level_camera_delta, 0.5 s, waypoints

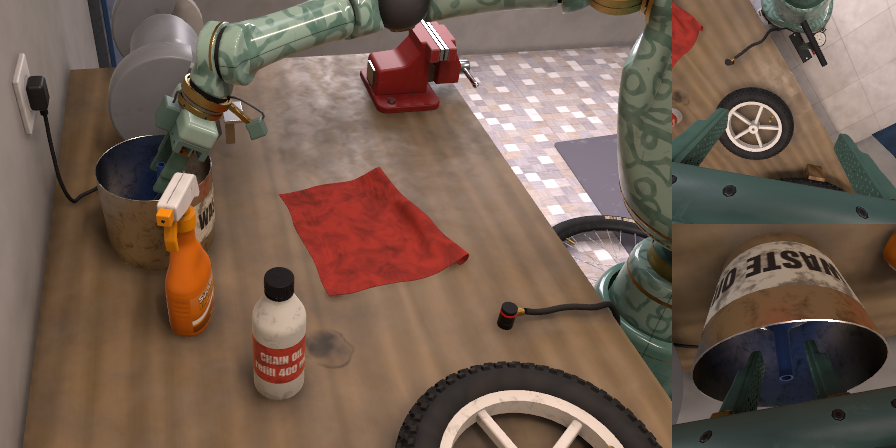R -218 612 822, -48 87 -13, 26 0 -96, 42. L 431 292 564, 0 100 0, 84 0 -54, 110. Camera 723, 3 64 76, 100 -5 0

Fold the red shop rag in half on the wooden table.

R516459504500498500500
